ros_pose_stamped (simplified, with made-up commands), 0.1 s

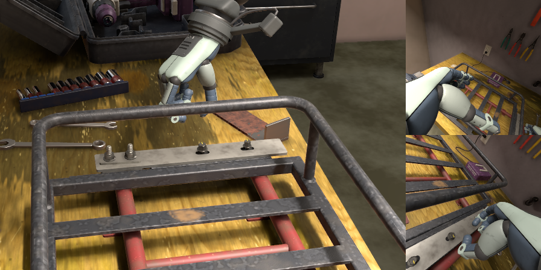R 589 -171 1017, 0 22 -97, 100 -1 0, 12, tips 14 22 91, 15 56 91, 6 37 62, -8 34 55. L 517 160 1351, 33 -78 -53, -86 -48 17, 81, tips 13 10 103, 18 -89 104, 3 -89 105, -11 -90 102. Camera 1046 505 1470, -50 -71 -50, -83 56 2
right_pose: {position: {x: 0.5886, y: -0.1711, z: 1.0169}, orientation: {x: -0.705, y: -0.700, z: -0.079, w: 0.080}}
right_gripper: {position: 0.0121}
right_thumb: {thumb_x: 0.0144, thumb_y: 0.0216, thumb_z: 0.0907}
right_index: {index_x: 0.0145, index_y: 0.0558, index_z: 0.0912}
right_middle: {middle_x: 0.0057, middle_y: 0.0367, middle_z: 0.0620}
right_ring: {ring_x: -0.0085, ring_y: 0.0336, ring_z: 0.0553}
left_pose: {position: {x: 0.5166, y: 0.1598, z: 1.3515}, orientation: {x: 0.772, y: -0.408, z: 0.376, w: 0.309}}
left_gripper: {position: 0.0806}
left_thumb: {thumb_x: 0.0126, thumb_y: 0.0103, thumb_z: 0.1033}
left_index: {index_x: 0.0178, index_y: -0.0890, index_z: 0.1043}
left_middle: {middle_x: 0.0033, middle_y: -0.0895, middle_z: 0.1053}
left_ring: {ring_x: -0.0106, ring_y: -0.0901, ring_z: 0.1021}

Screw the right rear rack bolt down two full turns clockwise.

right_pose: {position: {x: 0.5805, y: -0.1640, z: 1.0123}, orientation: {x: -0.706, y: -0.699, z: -0.072, w: 0.087}}
right_gripper: {position: 0.0143}
right_thumb: {thumb_x: 0.0144, thumb_y: 0.0206, thumb_z: 0.0908}
right_index: {index_x: 0.0145, index_y: 0.0558, index_z: 0.0922}
right_middle: {middle_x: 0.0056, middle_y: 0.0368, middle_z: 0.0621}
right_ring: {ring_x: -0.0085, ring_y: 0.0336, ring_z: 0.0563}
left_pose: {position: {x: 0.5166, y: 0.1597, z: 1.3515}, orientation: {x: 0.772, y: -0.409, z: 0.376, w: 0.309}}
